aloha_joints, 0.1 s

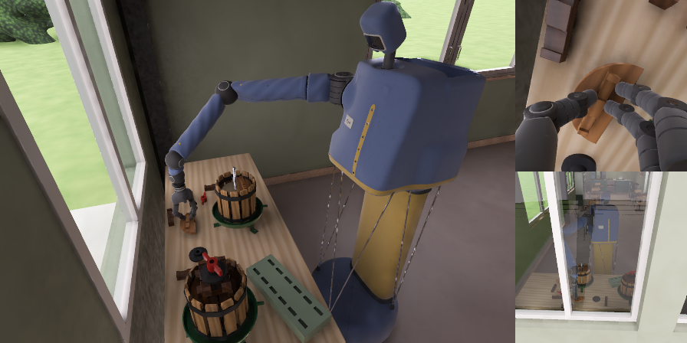R joints 89 35 -124 72 -57 10 -63, 876 -376 66, -2 -1 -100, -97 -23 2, 16, tips 0 -17 177, 15 29 178, -15 15 179. Torso joints 782. Base. Camera 890 893 1095, -27 -80 -54, -94 34 -4
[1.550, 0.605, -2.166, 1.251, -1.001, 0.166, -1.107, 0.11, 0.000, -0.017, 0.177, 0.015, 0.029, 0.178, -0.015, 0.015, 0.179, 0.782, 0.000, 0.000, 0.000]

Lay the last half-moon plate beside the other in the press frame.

[1.603, 0.630, -2.152, 1.303, -1.049, 0.171, -1.096, 0.01, 0.000, -0.005, 0.172, 0.015, 0.028, 0.178, -0.015, -0.001, 0.172, 0.782, 0.000, 0.000, 0.000]
